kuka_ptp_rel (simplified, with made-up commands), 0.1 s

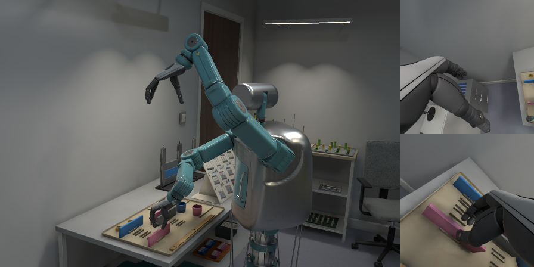R joints 70 -5 -91 75 32 -102 115, 486 35 68, 0 0 -100, 81 -59 0, 22, tips 15 30 123, 21 66 125, 4 67 125. L joints 132 25 -63 70 79 -115 42, 478 184 624, 0 0 -100, -100 0 0, 96, tips 15 12 123, 21 -106 124, 4 -106 125. Torso joints 347. Base. Camera 550 1477 750, -15 -97 -18, -99 15 4

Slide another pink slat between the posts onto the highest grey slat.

R: PTP_REL {A1 -0.52, A2 -0.01, A3 -0.29, A4 -0.36, A5 -0.40, A6 0.49, A7 0.15}
R: GRIP(13.8)
R: SET_thumb({thumb_x 1.0, thumb_y 5.7, thumb_z -2.4})
R: SET_index({index_x 0.0, index_y -3.9, index_z -1.5})
R: SET_middle({middle_x -0.1, middle_y -1.8, middle_z -1.5})
